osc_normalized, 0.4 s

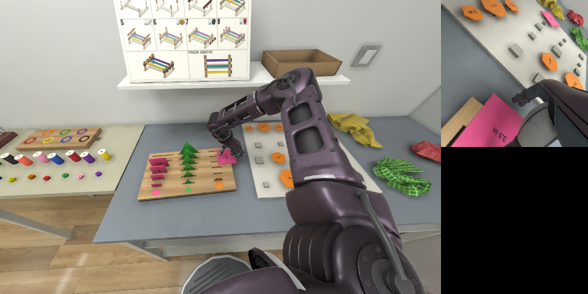R 486 -282 41, 9 19 -98, -36 -91 -21, 76, tips 13 -4 104, 20 82 106, 6 85 105, -8 33 54, -18 33 49. Base. Head -28 47. Camera 121 -40 556, 60 -32 -73, -47 -88 0

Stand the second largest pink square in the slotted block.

[-0.018, -0.039, 0.021, 0.179, -0.067, 0.011, -0.66, -0.002, 0.015, -0.001, -0.001, -0.030, 0.001, 0.000, -0.037, 0.000, 0.000, 0.000, 0.000, 0.000, 0.000, 0.000, 0.000, 0.000, 0.000, 0.000, 0.000]
